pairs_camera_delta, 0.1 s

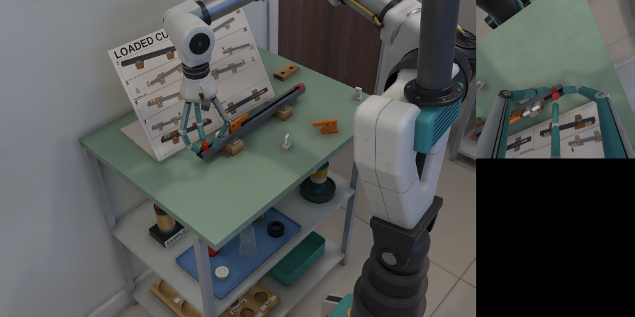R -83 -38 1259, 5 75 66, -97 -13 22, 36, tips 0 -24 200, 21 13 200, -21 12 199. Camera 864, -4 -75 -66

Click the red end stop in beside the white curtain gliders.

position x=+0 y=+0 z=+0 rotation rx=+0.1 ry=+0.0 rz=+0.1 grip=-3 thumb thumb_x=+0 thumb_y=+3 thumb_z=+0 index index_x=-3 index_y=-2 index_z=+0 middle middle_x=+2 middle_y=-1 middle_z=+0
